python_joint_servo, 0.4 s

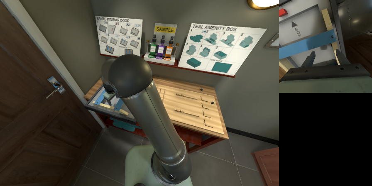R joints -51 28 -17 106 14 42 -28, 448 317 119, 6 8 -100, -81 58 -1, 70. Torso joints 468. Base. Camera 10 145 697, 65 -4 -75, -6 -100 0
arm.servo_j([-0.888, 0.488, -0.301, 1.853, 0.246, 0.737, -0.497])
arm.gripper.move(0.070)
torso.move(0.468)
base.move(0.000, 0.000, 0.000)

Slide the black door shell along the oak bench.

arm.servo_j([-0.946, 0.500, -0.247, 1.849, 0.167, 0.809, -0.561])
